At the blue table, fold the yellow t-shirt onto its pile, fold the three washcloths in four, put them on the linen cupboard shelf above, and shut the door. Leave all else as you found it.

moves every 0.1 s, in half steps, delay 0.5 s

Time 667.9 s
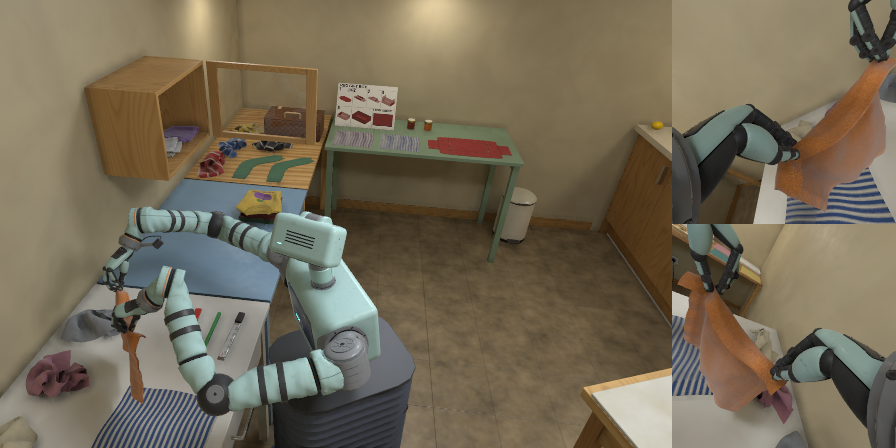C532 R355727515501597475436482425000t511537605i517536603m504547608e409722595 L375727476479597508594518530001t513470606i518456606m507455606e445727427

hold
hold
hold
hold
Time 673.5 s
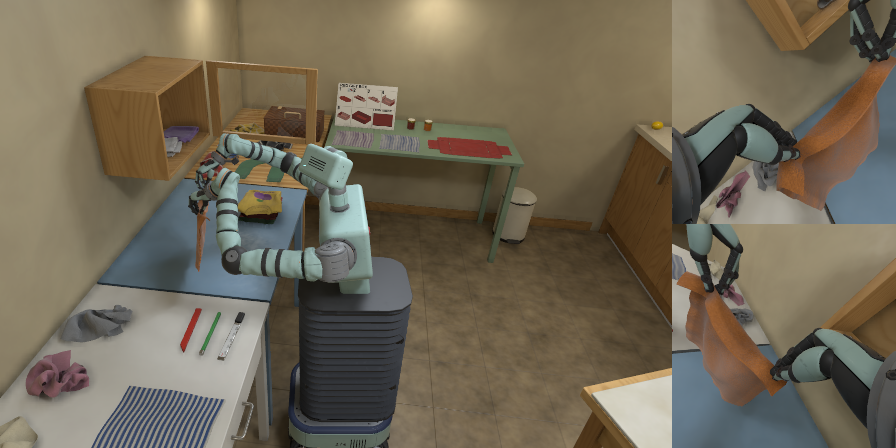C532 R381727667492597477413482454000t510537605i517536603m504547608e460722723 L386727623483597515598518494001t514469606i518456606m507455606e433727554

hold
hold
hold
hold
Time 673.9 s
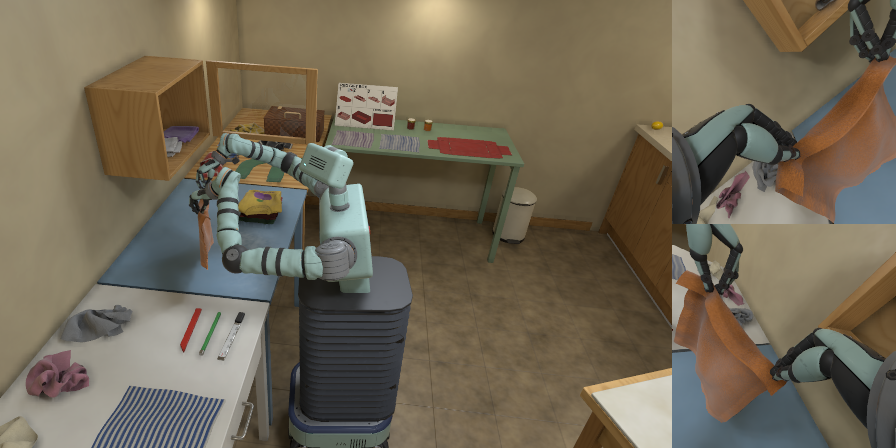C532 R381727668492597477413482454000t510537605i517536603m504547608e460722723 L386727624483597515598518494001t514469606i518456606m507455606e433727554

hold
hold
hold
hold
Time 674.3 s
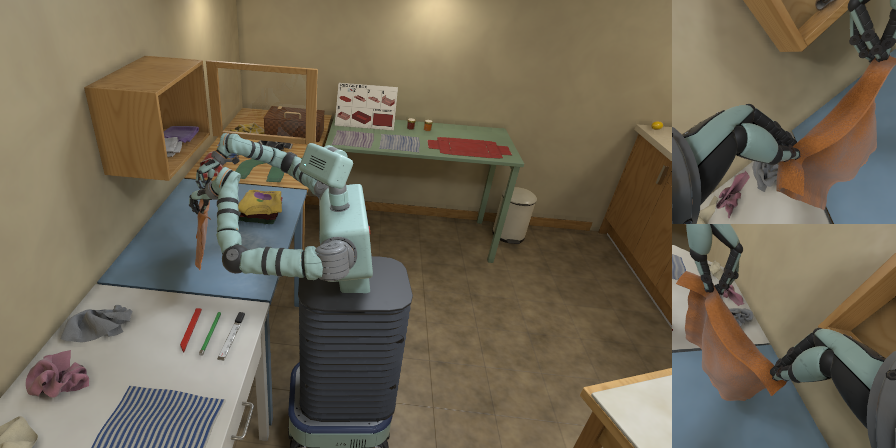C532 R381727668492597476413482454000t510537605i517536603m504547608e460722723 L386727624483597515598518494001t514469606i518456606m507455606e433727554

hold
hold
hold
hold
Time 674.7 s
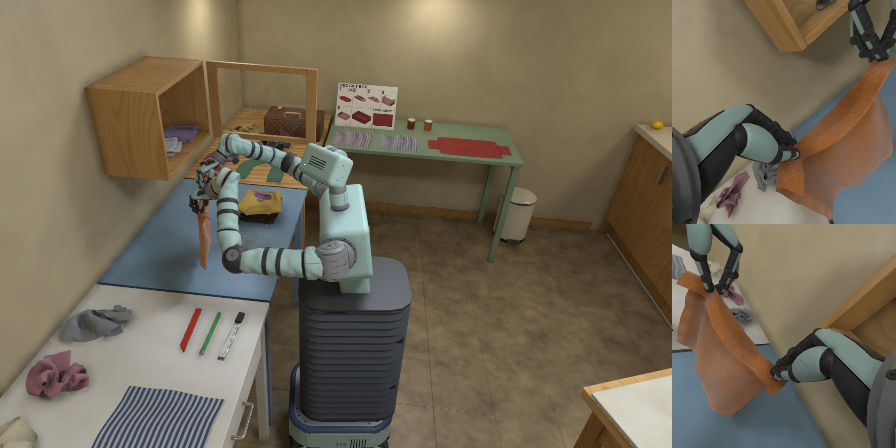C532 R381727668492597477413482454000t510537605i517536603m504547608e460722723 L386727624483597515598518494001t514469606i518456606m507455606e433727554

hold
hold
hold
hold
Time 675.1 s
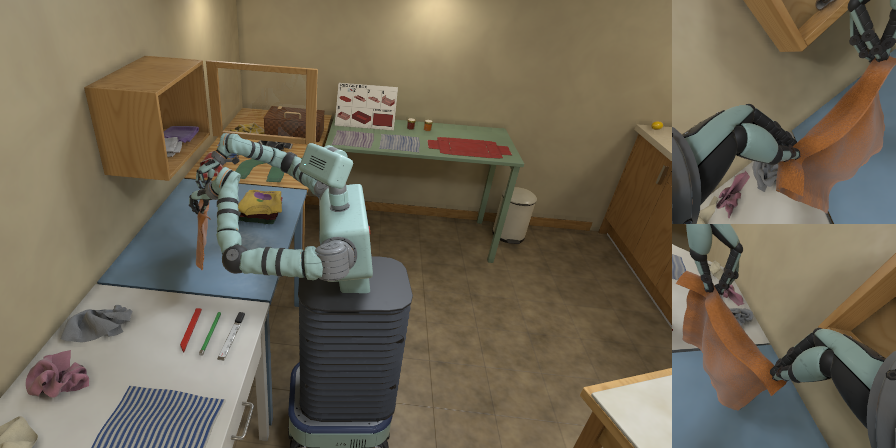C532 R381727668492597477413482454000t510537605i517536603m504547608e460722723 L386727624483597515598518494001t514469606i518456606m507455606e433727554

hold
hold
hold
hold
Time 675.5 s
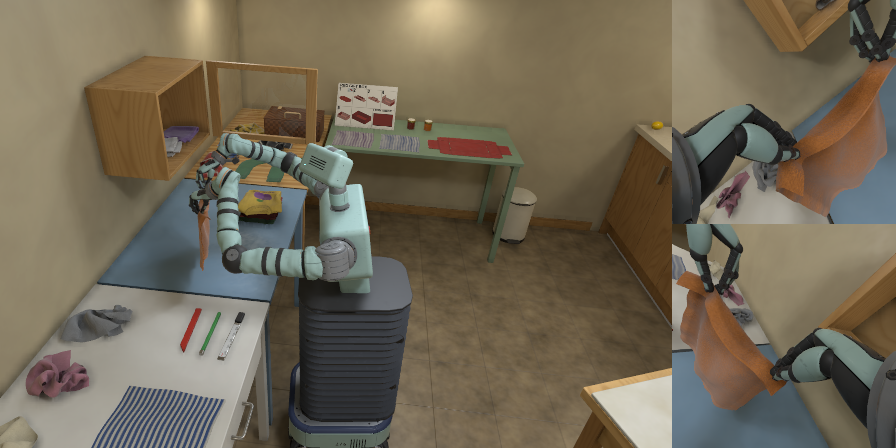C532 R381727668492597476413482454000t510537605i517536603m504547608e460722723 L386727624483597515598518494001t514469606i518456606m507455606e433727554

hold
hold
hold
hold
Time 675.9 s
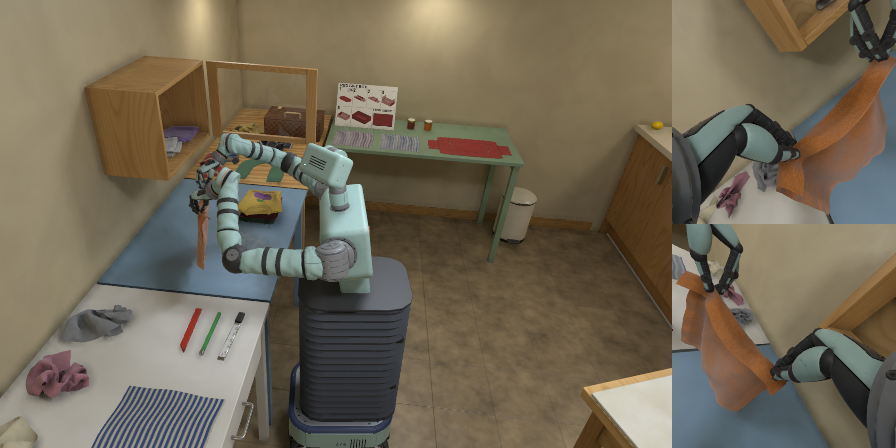C532 R381727668492597477413482454000t510537605i517536603m504547608e460722723 L386727624483597515598518494001t514469606i518456606m507455606e433727554

hold
hold
hold
hold
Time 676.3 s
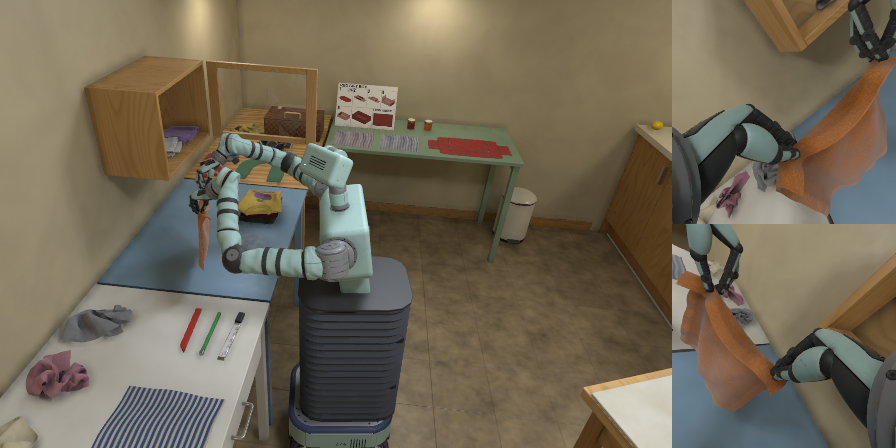C532 R381727668492597477413482454000t510537605i517536603m504547608e460722723 L386727624483597515598518494001t514469606i518456606m507455606e433727554

hold
hold
hold
hold
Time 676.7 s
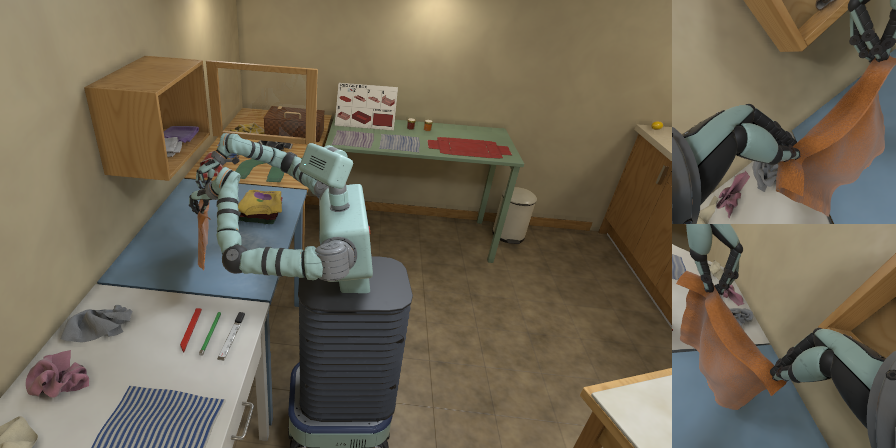C532 R381727668492597476413482454000t510537605i517536603m504547608e460722723 L386727624483597515598518494001t514469606i518456606m507455606e433727554

hold
hold
hold
hold
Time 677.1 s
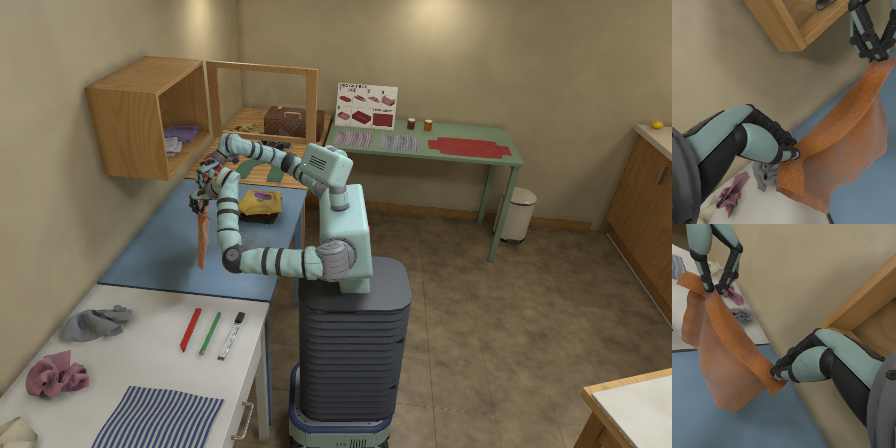C532 R381727668492597476413482454000t510537605i517536603m504547608e460722723 L386727624483597515598518494001t514469606i518456606m507455606e433727554

hold
hold
hold
hold
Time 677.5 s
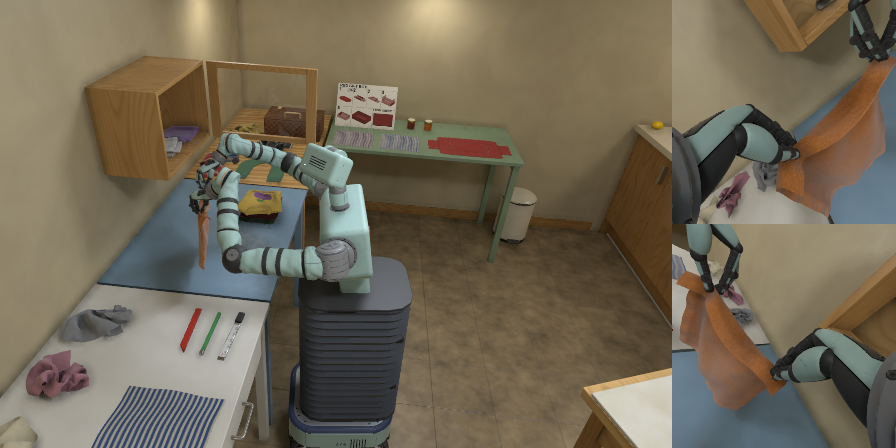C532 R381727668492597476413482454000t510537605i517536603m504547608e460722723 L386727624483597515598518494001t514469606i518456606m507455606e433727554

hold
hold
hold
hold
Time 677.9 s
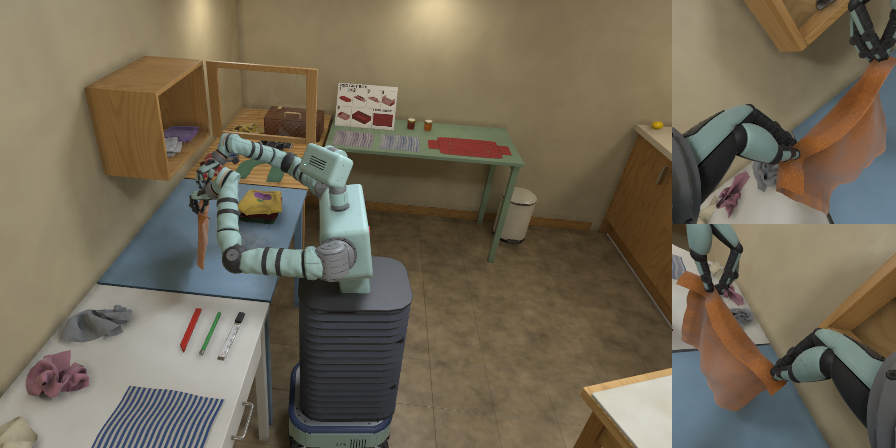C532 R381727668492597476413482454000t510537605i517536603m504547608e460722723 L386727624483597515598518494001t514469606i518456606m507455606e433727554

hold
hold
hold
hold
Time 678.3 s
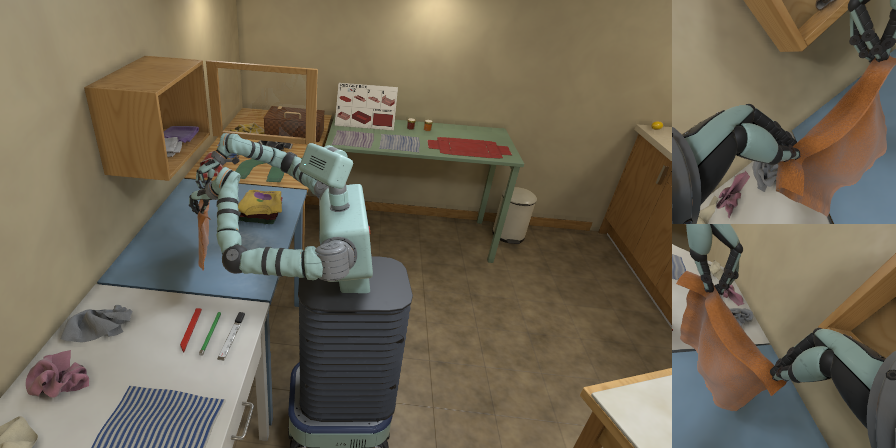C532 R381727668492597476413482454000t510537605i517536603m504547608e460722723 L386727624483597515598518494001t514469606i518456606m507455606e433727554

hold
hold
hold
hold
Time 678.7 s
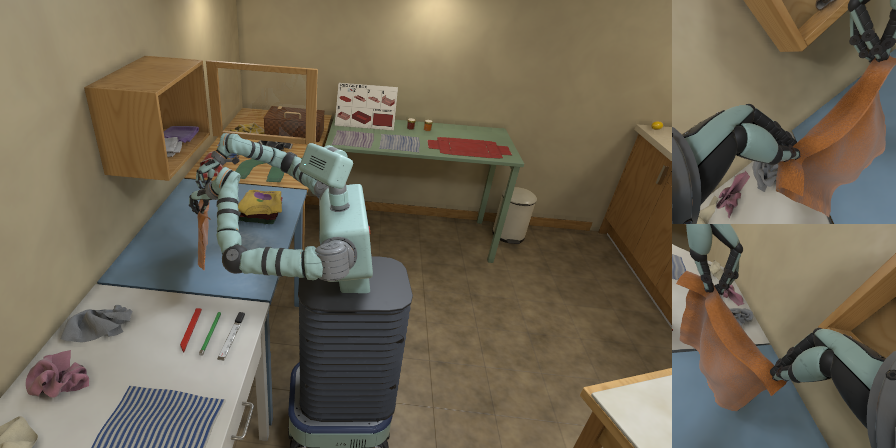C532 R381727668492597476413482454000t510537605i517536603m504547608e460722723 L386727624483597515598518494001t514469606i518456606m507455606e433727554

Re495512495
Re485528488
Re477546479
Re473552472
Re476546471
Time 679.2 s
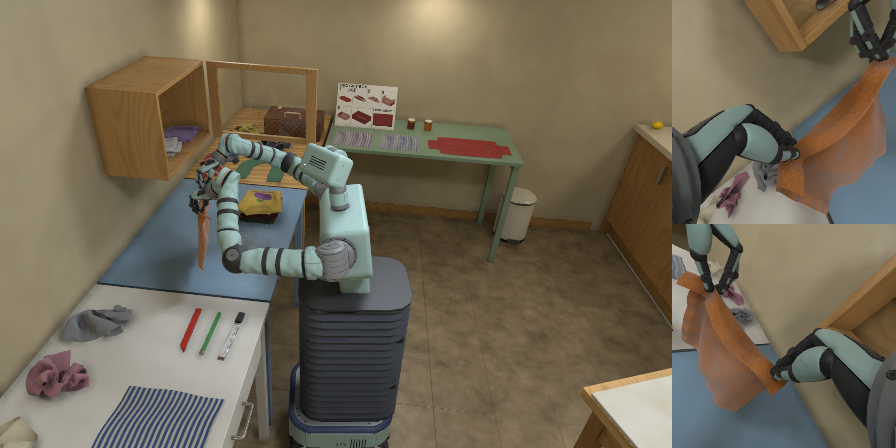C532 R381727668492597476413482454000t510537605i517536603m504547608e460722723 L386727624483597515598518494001t514469606i518456606m507455606e433727554

hold
hold
hold
hold
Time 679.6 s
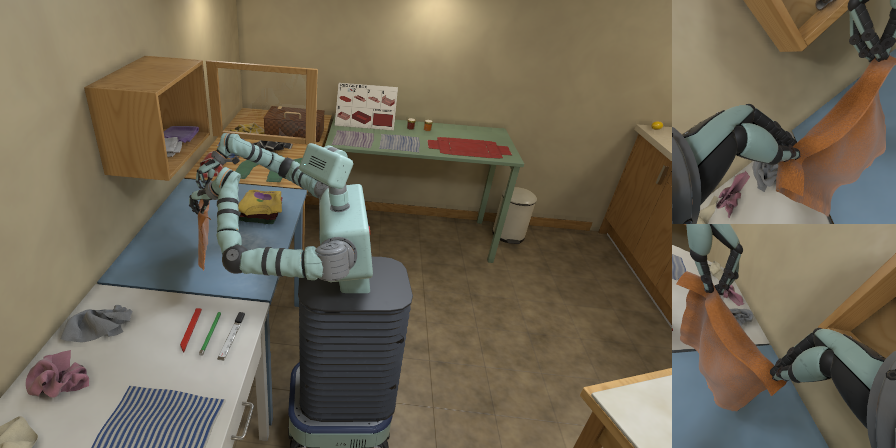C532 R381727668492597476413482453000t510537605i517536603m504547608e458727721 L386727624483597515598518494001t514469606i518456606m507455606e433727554

hold
hold
hold
hold
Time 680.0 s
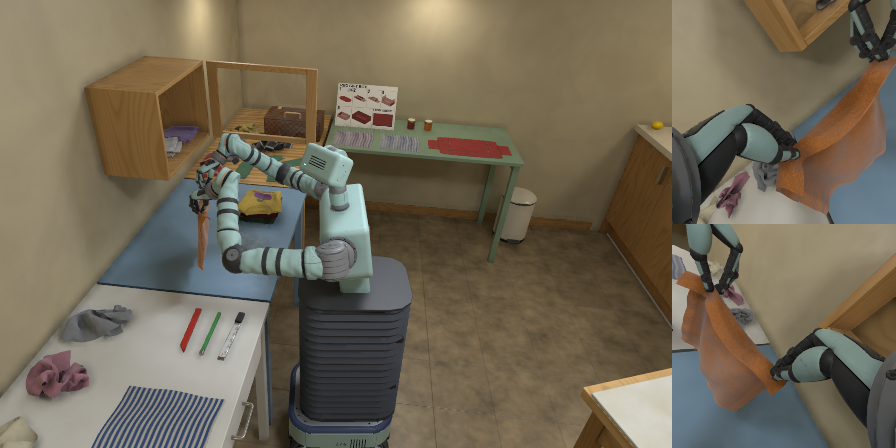C532 R381727668492597476413482454000t510537605i517536603m504547608e455733718 L386727624483597515598518494001t514469606i518456606m507455606e433727554

R504496499
R506498499 L504498497
R508500497500502500500 L504502497
R508502497502504500500 L506504497
R512504498 L508504497
R514506498502504498500 L509506495500498498500
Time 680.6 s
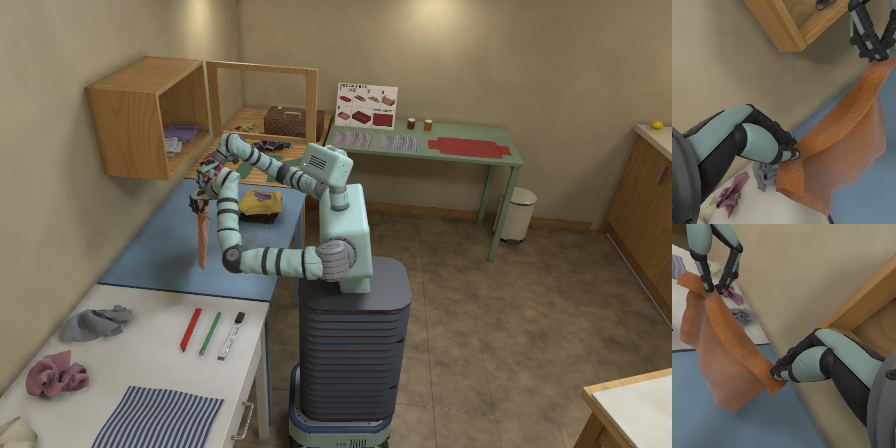C532 R381727668492597477413482454000t510537605i517536603m504547608e455733718 L386727624483597515598518494001t514469606i518456606m507455606e433727554

R518506498502506498500 L511508495
R521508497502506500500 L513508496
R523510497504506501500 L513510496500498498500
R525512497504508499500 L515514494
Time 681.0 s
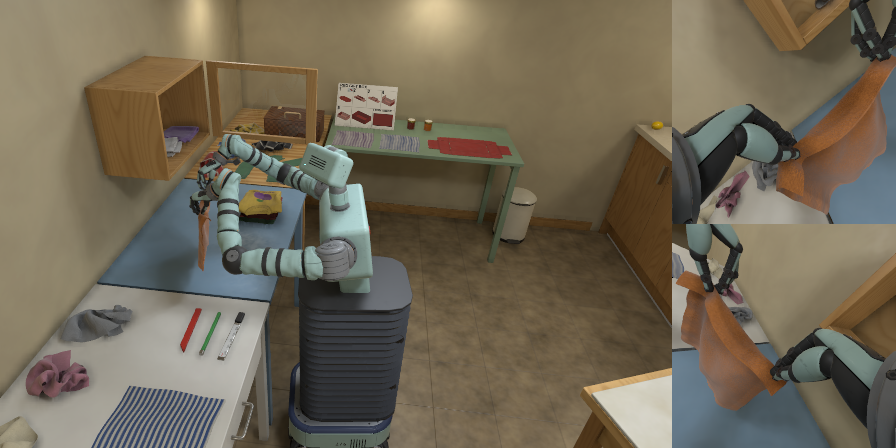C532 R382728668492597477413482455000t510537605i517536603m504547608e456733719 L387728624483597515598518493001t514469606i518456606m507455606e433728553

R529514498504508499500e515510510 L519514494
R531512498504508499500 L521514495500498498500
R531512498504510499500 L523516495501498496500
R533512496504510499500 L525514495
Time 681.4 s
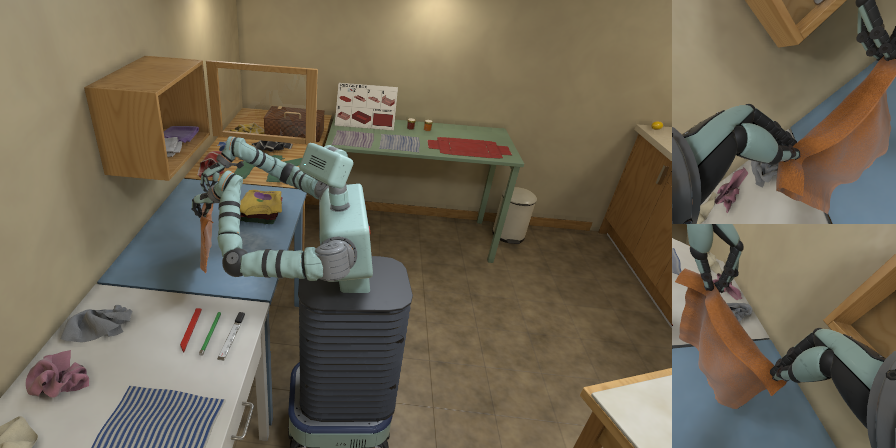C532 R386730668491597479411483458000t510537605i517536603m504548608e459734721 L388730623484598515598517495001t514470606i518456606m507455606e433729553

R535512497504508499500 L527514494498498498500
R535512497502506498500 L527512494499498496500
R537512497503506496500 L531512494
R541510497503504496500 L537510495501500496500
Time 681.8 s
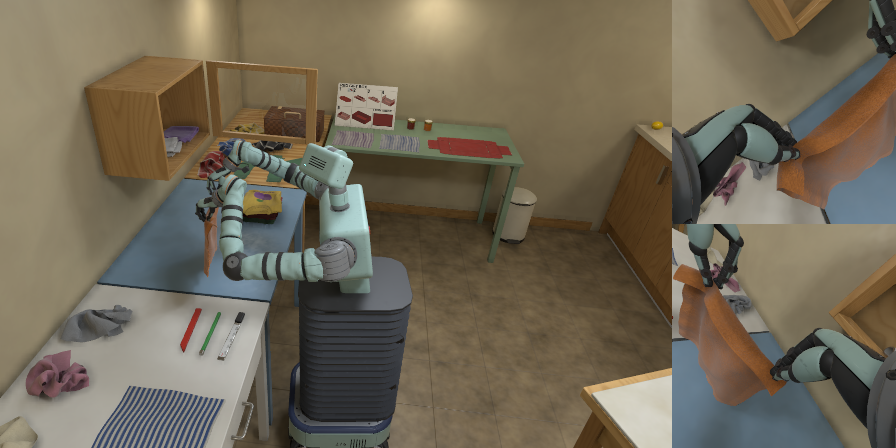C532 R392734668491598483408485464000t510537605i517536603m504548608e463735724 L392734623485598515599516496001t514470606i518456606m507455606e434733552

R543508498501504496500 L543508498501500494500
R543508498501504494500e524496513 L545508498
R539508497501504494500e519498509 L543508498499500496500e497488490
R535510497501504496500 L537508497499500494500e494474485
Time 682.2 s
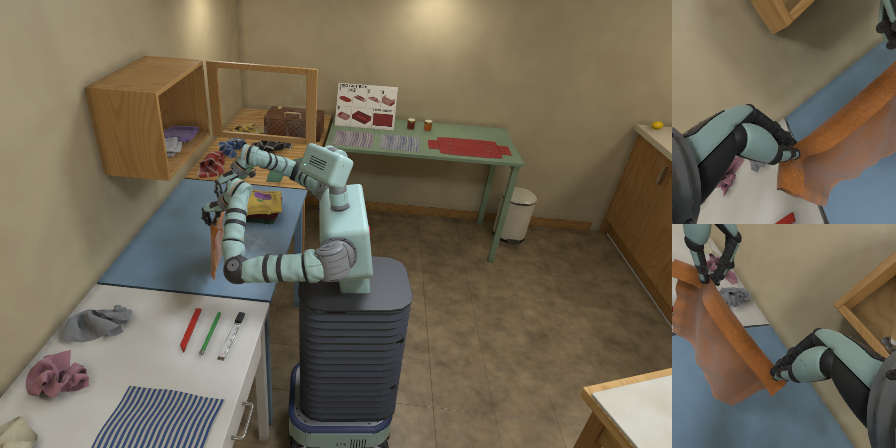C532 R399737667491599486406487469000t510537605i517536603m504548608e469733728 L397738622487598514599513497001t514470606i518456606m507455606e434735550

R527512497501504496500 L529510498e496482487
R518512498503504494500 L520512499501500496500
R506516497503504496500 L508518499
R494522497500504498500 L496524497501500496500
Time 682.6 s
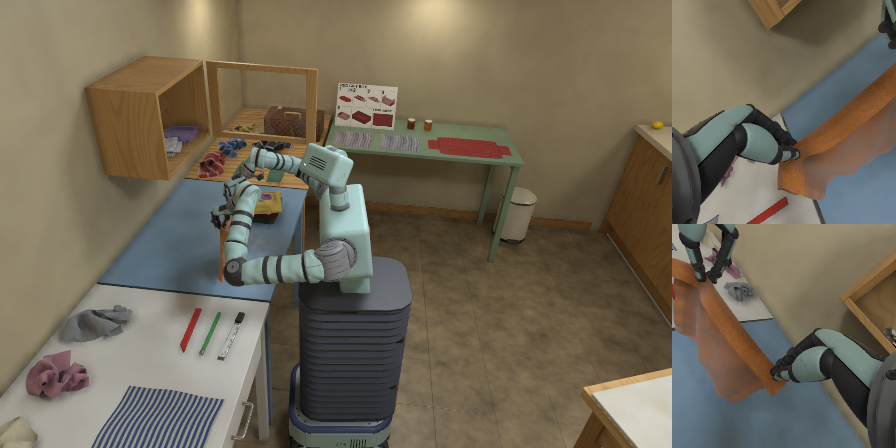C532 R408740667493599487404490472000t510537605i517536603m504548608e475731731 L406741622490598514599511497001t514470606i518456606m507455606e434736549

R486528498500504498500 L486526498
R482528500500504498500 L482528500500502498500
R482526500500502498500 L480526497500500498500
R480522499 L480524497500500498500
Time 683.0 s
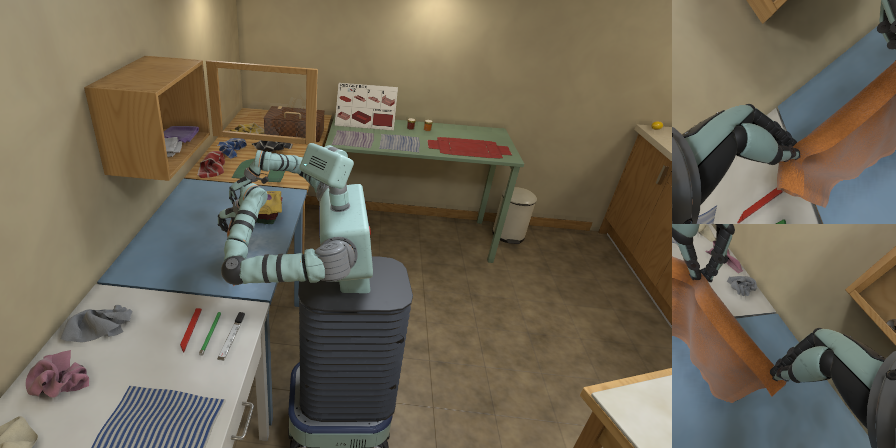C532 R413743667496599489403493475000t510537605i517536603m504548608e478730733 L411744622493599514600508497001t514470606i518456606m507456606e433732546

R480520497 L480522499
R478520497498500500500 L480520499
R476520499e486532484 L478518499
R476518501e484530484 L476518499500500500500
